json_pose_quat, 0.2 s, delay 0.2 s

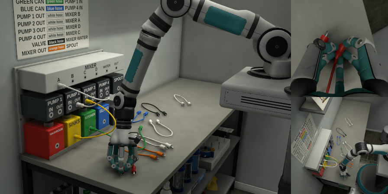R 497 251 15, -14 29 -95, 98 18 -9, 16, tips 0 -17 144, 26 -9 147, 9 12 143, -9 13 143, -15 -6 143. Base. Camera -115 1213 641, 46 -84 -29, -87 -49 3
{"arm": {"position": [0.497, 0.251, 0.015], "rotation": [0.148, -0.636, -0.755, -0.064], "gripper": 0.016, "thumb": [0.000, -0.017, 0.144], "index": [0.026, -0.009, 0.147], "middle": [0.009, 0.012, 0.143], "ring": [-0.009, 0.013, 0.143], "little": [-0.015, -0.006, 0.143]}, "base": [0.000, 0.000, 0.000]}

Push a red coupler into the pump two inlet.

{"arm": {"position": [0.497, 0.249, 0.011], "rotation": [0.214, -0.626, -0.744, -0.088], "gripper": 0.001, "thumb": [0.000, -0.011, 0.141], "index": [0.006, -0.001, 0.138], "middle": [0.003, 0.004, 0.138], "ring": [-0.003, 0.005, 0.138], "little": [-0.005, -0.002, 0.138]}}
